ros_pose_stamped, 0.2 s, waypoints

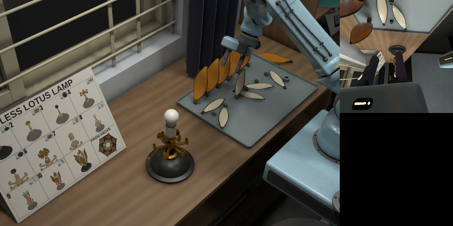R 490 -50 193, -1 46 -89, -96 -26 -13, 41. Base. Camera -202 1042 1139, 50 -55 -67, -73 -69 2
pose: {position: {x: 0.4904, y: -0.0505, z: 0.1930}, orientation: {x: -0.780, y: 0.579, z: 0.143, w: 0.188}}
gripper: {position: 0.0407}
base: {forward: 0.0000, left: 0.0000, turn_left: 0.000}

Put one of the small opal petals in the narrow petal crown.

pose: {position: {x: 0.4902, y: -0.1052, z: 0.1744}, orientation: {x: -0.711, y: 0.653, z: 0.176, w: 0.190}}
base: {forward: 0.0000, left: -0.0001, turn_left: 0.000}
